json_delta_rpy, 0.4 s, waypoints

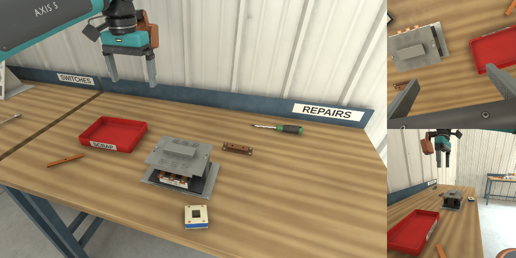R 690 -34 299, 0 0 -100, 0 100 0, 110. Base. Camera 249 -373 515, 76 28 -59, 34 -94 -2

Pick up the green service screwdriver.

{"arm": {"position": {"x": 2.0, "y": -3.3, "z": -1.4}, "rotation": {"roll": 0.2, "pitch": 0.1, "yaw": 0.0}}, "base": {"forward": 72.2, "left": -59.4, "turn_left": 0.2}}
